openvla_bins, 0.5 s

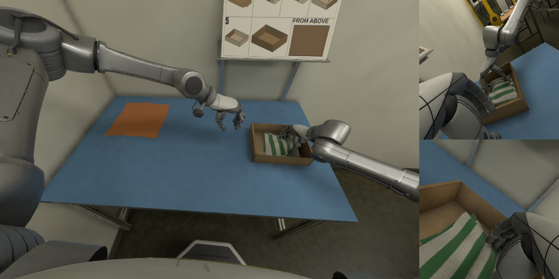R 369 20 742, -9 62 78, -10 -79 61, 73, tips 11 6 134, 25 96 135, 7 96 135, -11 96 131. L 79 -49 596, 14 61 78, -97 23 0, 32, tips 15 -27 134, 25 -75 135, 6 -75 135, -11 -75 132. Base. Head 5 50. Camera 1413, 0 -64 -77

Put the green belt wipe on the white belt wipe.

128 130 130 128 128 128 182 128 127 128 128 128 128 128 128 128 128 128 128 128 128 128 128 128 128 79 128 128 128 128 128 128 128 128 128 128 128 128 128 128 128 128 128
